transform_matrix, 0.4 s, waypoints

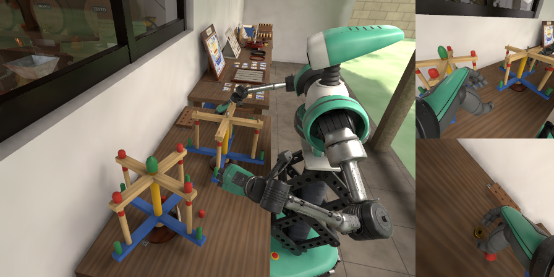R 492 -297 31, 0 -1 -100, 98 22 0, 42, tips 15 18 124, 23 76 125, 6 76 125, -10 40 66, -22 39 60. L 332 408 250, -1 -65 -76, -94 28 -22, 46, tips 15 -16 124, 21 -78 125, 4 -77 125, -13 -78 121, -28 -80 109. Base. Camera 317 978 774, 17 -81 -56, -98 -22 2
right matrix: -0.219 0.976 -0.002 0.492 0.976 0.219 -0.011 -0.297 -0.010 -0.004 -1.000 0.031; gripper: 0.042; thumb: 0.015 0.018 0.124; index: 0.023 0.076 0.125; middle: 0.006 0.076 0.125; ring: -0.010 0.040 0.066; little: -0.022 0.039 0.060
left matrix: -0.354 -0.935 -0.013 0.332 -0.711 0.278 -0.645 0.408 0.607 -0.219 -0.764 0.250; gripper: 0.046; thumb: 0.015 -0.016 0.124; index: 0.021 -0.078 0.125; middle: 0.004 -0.077 0.125; ring: -0.013 -0.078 0.121; little: -0.028 -0.080 0.109
base: 0.000 0.000 0.000

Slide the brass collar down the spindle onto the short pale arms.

right matrix: -0.219 0.976 0.004 0.492 0.976 0.219 -0.009 -0.297 -0.009 0.002 -1.000 0.016; gripper: 0.036; thumb: 0.015 0.021 0.124; index: 0.023 0.073 0.125; middle: 0.006 0.072 0.125; ring: -0.010 0.040 0.067; little: -0.021 0.039 0.060
left matrix: -0.354 -0.935 -0.013 0.332 -0.711 0.278 -0.646 0.408 0.607 -0.220 -0.764 0.251
